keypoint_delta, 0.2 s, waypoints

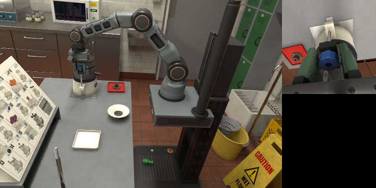R -291 526 1033, 1 100 -1, -100 1 -4, 37. Base. Camera 1555, 5 54 84, 100 -9 0

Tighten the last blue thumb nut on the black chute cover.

R500500500491500529509500471 B500500500
